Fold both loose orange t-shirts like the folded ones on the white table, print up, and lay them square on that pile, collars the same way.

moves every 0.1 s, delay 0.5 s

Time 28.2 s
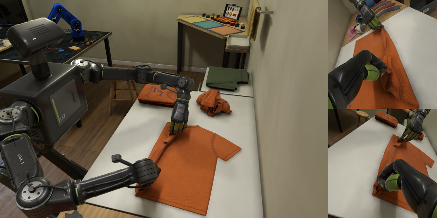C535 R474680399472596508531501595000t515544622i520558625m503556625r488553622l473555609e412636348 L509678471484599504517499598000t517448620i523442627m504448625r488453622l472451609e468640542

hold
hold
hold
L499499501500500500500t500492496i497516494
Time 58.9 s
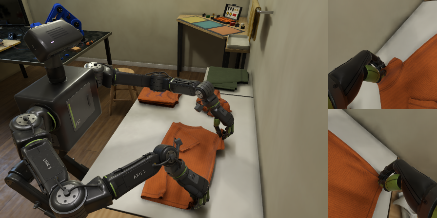C535 R524680379501600499596499473000t516543623i521557625m504556625r488550622l473553609e436634344 L561672452500600500414500550000t516455621i521442625m504444624r488448621l472446609e490640520

R489497504500503500500 L478493508500492500500
R489498504 L477495509500492500500
R489499504500501501500 L477498508500492501500
R489499504 L476499508500491501500
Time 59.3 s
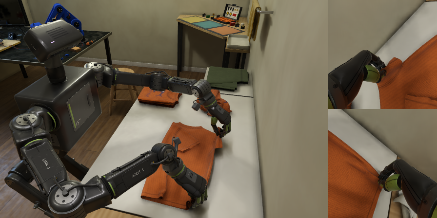C535 R522679380501600500595499470000t516543623i521557625m504556625r488550622l473553609e435633343 L556669454500600500411500545000t516455621i521442625m504444624r488448621l472446609e489641524

R490499504 L476501509501491500500
R490499504 L476502508501491500500
R490499504 L476503508500491501500
R490499503500501500500 L476504508500492501500
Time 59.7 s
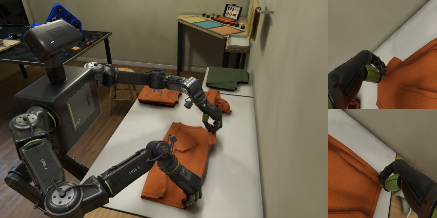C535 R518678382501600500595499467000t516543623i521557625m504556625r488550622l473553609e434633342 L548667457501600500406501535000t516455621i521442625m504444624r488448621l472446609e488642529

R490500503 L477506509501493500500
R490501503 L477509508501493500500
R490502504500501500500 L478512508500493501500
R490503504 L480512507500493501500
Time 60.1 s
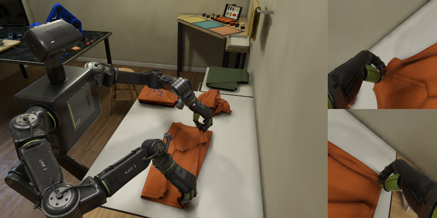C535 R514678383500600500594500467000t516543623i521557625m504556625r488550622l473553609e432633341 L538668460501600500402501522000t516455621i521442625m504444624r488448621l472446609e486644533

R491504503501501501500 L482511507500494501500
R492504503501500502500 L483511506501495502500
R493503503501500503500 L485511505501495503500
R493503502 L487510504500496503500
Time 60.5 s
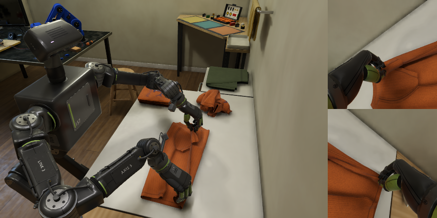C535 R510679385500600500594500466000t516543623i521557625m504553624r488550622l473553609e431634340 L528672464501600500401501511000t516455621i521442625m504444624r488448621l472446609e483646537

R494503502501500502500 L489509504500497502500
R495502501 L492507503500497502500
R497501501500500501500 L494505502
L497501501500499501500
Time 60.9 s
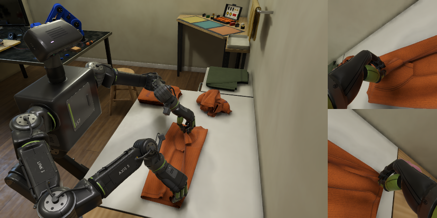C535 R506681386498600501594502465000t516543623i521557625m504553624r488550622l473553609e430635339 L521677467498600500400498502000t516455621i521442625m504444624r488448621l472446609e481650539

R499500501
L499499500
hold
hold
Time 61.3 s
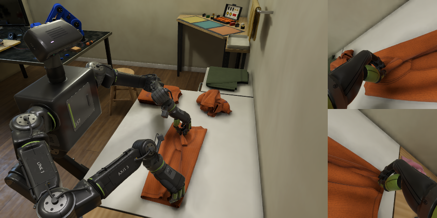C535 R504683387496600502594505465000t516543623i521557625m504553624r488550622l473553609e429636339 L517681468495600500400495497000t516455621i521442625m504444624r488448621l472446609e480652540

R501496499e501496500 L502494499500501499500
R503494499500500499500e502493500 L507488498500503499500
R505492498500500498500e501496500 L512482496500505498500
R507492497499500498500e502498501 L516479494500506497500
R509491496499500497500 L520476492500507497500
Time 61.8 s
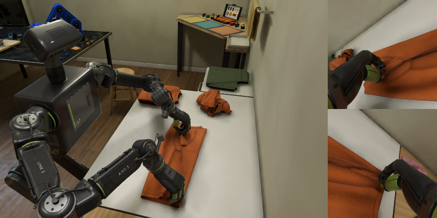C535 R504683387495600502594505465000t516543623i521557625m504553624r488550622l473553609e429636339 L517682468495600500400495497000t516455621i521442625m504444624r488448621l472446609e479653540

R511491496499500497500 L524478491500507497500
R513492496 L528480490499509498500
R514494495 L530482489499510499500
R514495495 L532485489499511499500
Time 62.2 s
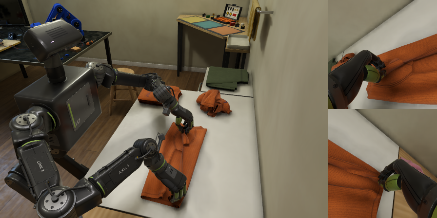C535 R506681386497600502594503465000t516543623i521557625m504553624r488550622l473553609e430634339 L521676467497600501400497502000t516455621i521442625m504444624r488448621l472446609e481651539

R514496494 L533489488500511499500
R514498495 L534494488500511499500e508490484
R514500495 L533498488499511499500e508490483
R513501495 L531502489499510499500
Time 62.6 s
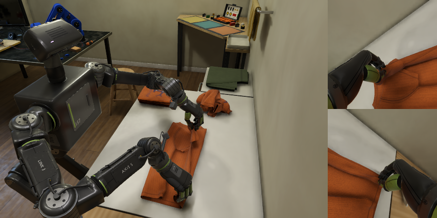C535 R512678384500600500594500465000t516543623i521557625m504553624r488550622l473553609e432633340 L534667462499600500401499516000t516455621i521442625m504444624r488448621l472446609e485645534

R511502496 L527504490500509499500
R508502497 L521505492500507500500
R505501498 L514503495499504499500
R500500500 L503502499499501499500
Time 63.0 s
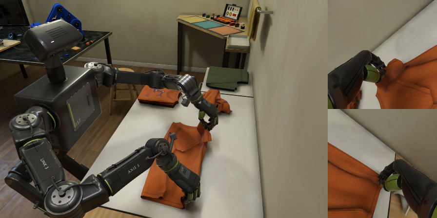C535 R518677382500600501594501465000t516543623i521557625m504553624r488550622l473553609e434633342 L547664457500600501405499530000t516455621i521442625m504444624r488448621l472446609e488641529

R496500502 L492501503500498499500
R493500503 L484501506500496500500
R491500503 L480502508500494500500
R489500503 L477503509500493500500
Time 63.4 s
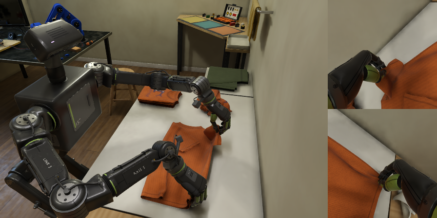C535 R523678380500600501594501465000t516543623i521557625m504553624r488550622l473553609e436633344 L558666453499600501409499542000t516455621i521442625m504445624r488448621l472446609e490639522

R489500503 L474504510500493500500
R489500504 L473505510500492500500
R489500505500500501500e498498498 L473506510501491500500
R490501504500500502500e498498498 L473507510501491501500
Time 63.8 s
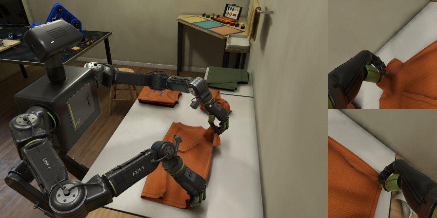C535 R521679381500600501594500465000t516543623i521557625m504553624r488550622l473553609e436634344 L554667454500600500408500538000t516455621i521442625m504445624r488448621l472446609e489640523

R490501503501500502500e498499498 L473509509500491501500
R490502503501500502500 L474511509500491501500
R490502504501500502500 L476511508501491502500
R491503504501500502500 L478512508501492503500e496504506
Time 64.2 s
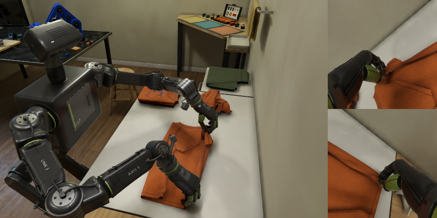C535 R517679382500600501594500465000t516543623i521557625m504553624r488550622l473553609e434634342 L543669458501600500404501527000t516455621i521442625m504445624r488448621l472446609e487644530

R491503503501500503500 L479513508501493504500
R492503503 L482513507500494505500
R493504502501500502500 L485513505500495505500
R495504501 L488510504501496503500
